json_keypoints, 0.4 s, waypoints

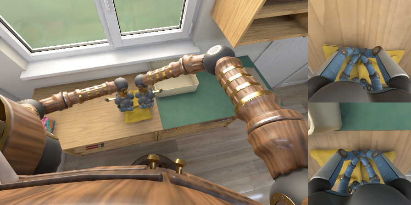R 562 138 861, 2 -6 -100, -91 42 -5, 11, tips 0 -12 178, 13 1 179, 1 18 177, -12 -1 175. L 509 282 861, -2 6 -100, 42 91 4, 7, tips 0 11 177, 13 -1 179, 2 -15 176, -12 2 173. Base. Camera 99 13 1777, 47 7 -88, 15 -99 0
{"right": {"points": [559.2, 145.8, 981.1, 575.9, 131.8, 862.1, 547.7, 144.8, 860.7], "thumb": [0.0, -12.2, 178.1], "index": [13.2, 1.5, 178.8], "middle": [0.7, 18.5, 177.4], "ring": [-12.2, -1.3, 175.0]}, "left": {"points": [511.7, 274.9, 980.4, 514.5, 294.2, 861.2, 503.1, 269.4, 860.1], "thumb": [0.0, 11.4, 176.9], "index": [13.5, -1.3, 178.6], "middle": [1.5, -15.4, 175.5], "ring": [-12.5, 1.6, 173.0]}, "base": [0.0, 0.0, 0.000]}

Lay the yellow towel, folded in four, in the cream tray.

{"right": {"points": [560.2, 145.1, 990.0, 571.3, 135.3, 870.5, 553.2, 143.7, 869.8], "thumb": [0.0, 12.6, 161.2], "index": [-22.2, -0.1, 151.2], "middle": [-0.3, -16.3, 153.4], "ring": [16.1, -0.3, 154.6]}, "left": {"points": [511.7, 274.9, 989.1, 514.0, 289.3, 869.5, 505.6, 271.2, 868.9], "thumb": [0.0, -10.2, 162.0], "index": [-22.5, -0.2, 151.6], "middle": [-0.1, 13.8, 154.6], "ring": [10.2, 0.5, 157.1]}, "base": [0.1, 0.0, 0.000]}
